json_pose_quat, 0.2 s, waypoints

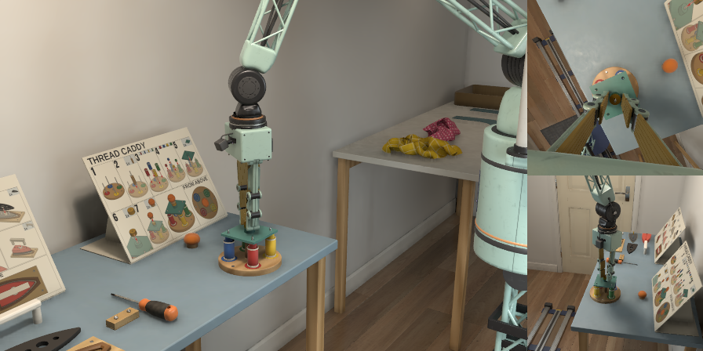R 551 530 124, 0 0 -100, 86 -51 0, 34. Base. Camera -423 1753 713, 58 -76 -29, -80 -60 -1
{"arm": {"position": [0.551, 0.530, 0.124], "rotation": [0.001, -0.868, -0.496, 0.001], "gripper": 0.034}, "base": [0.000, 0.000, 0.000]}

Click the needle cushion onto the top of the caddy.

{"arm": {"position": [0.552, 0.530, 0.147], "gripper": 0.041}}
